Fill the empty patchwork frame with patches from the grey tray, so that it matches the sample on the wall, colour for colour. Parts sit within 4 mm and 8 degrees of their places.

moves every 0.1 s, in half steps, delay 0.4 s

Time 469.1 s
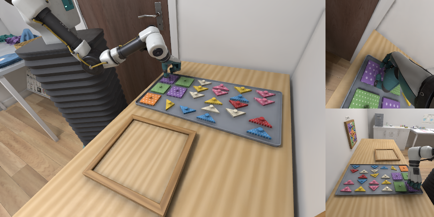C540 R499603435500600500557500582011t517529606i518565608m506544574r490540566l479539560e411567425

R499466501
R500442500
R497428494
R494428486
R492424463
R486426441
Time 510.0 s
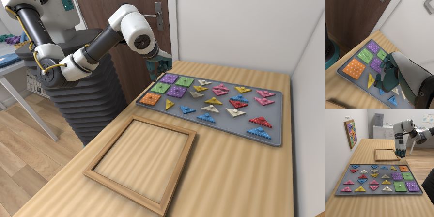C540 R486575388500600499542501591011t517529607i518565608m507544574r490540566l478540559e407552370

R482498524
R493498510500500500500
hold
hold
hold
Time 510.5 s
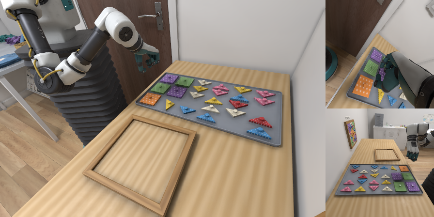C540 R476575404500600500552500585011t517529607i518565608m507544574r490540566l478540559e395561376

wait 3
R500498500
hold
R500498503
hold
hold
R516498524
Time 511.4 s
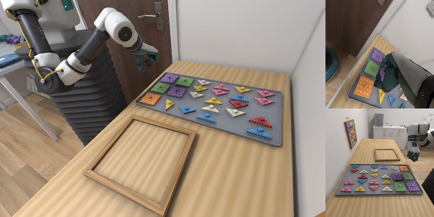C540 R476576404500600500552500585011t517529607i518565608m507544574r490540566l478540559e394561376

R533502547500502500500
R549510569500504500500
R555516578499506501500
R558526583
R555536581499504499500l500499500
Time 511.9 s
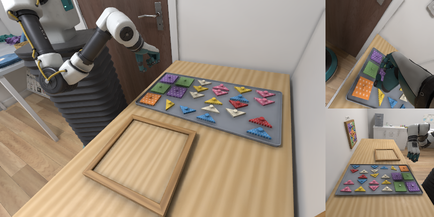C540 R477576407500600500552500585011t517529607i518565608m507544574r490540566l478540559e396563379

R551552574499504499500
R545564565499504499500
R534566548
R521564533
R511552517
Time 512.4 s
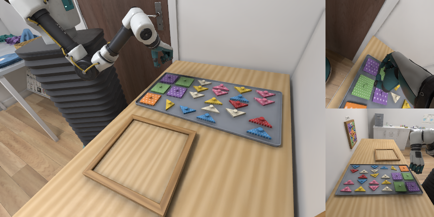C540 R492583426500600500555500583011t517528607i518565608m507544574r490540566l478539559e410568413

R503540508
R500520503
R499506501
hold
hold
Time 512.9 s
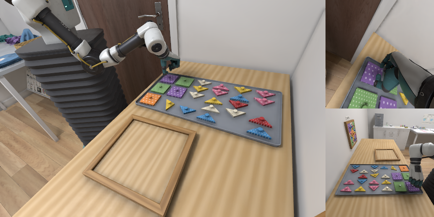C540 R499599435499600500556501583011t517528607i518565608m507544574r490540566l478539559e412567425

R499510501
R499524501
R497528500
R497520500
R499510501
hold
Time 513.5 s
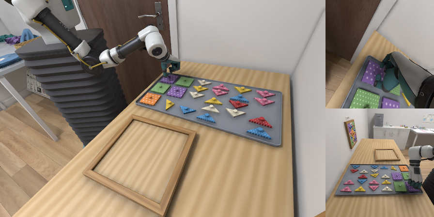C540 R499602435500600500556500583011t517528607i518565608m507544574r490540566l478539559e411567426

hold
Rt500505499i500495500
hold
Rt500504500i500495500
Rt500498500i500495500
hold
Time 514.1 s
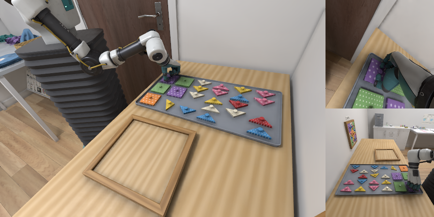C540 R499606435500600500556500583011t517528607i518565608m507544574r490540566l478539559e410568425

Rt500499500i500500499
R499494501t500502499i500500499m500500498r500500498l501501499
R499476501i500499499m500500497r500500497l501501498
R499456499
R497440486m500500498r500501498l500500498
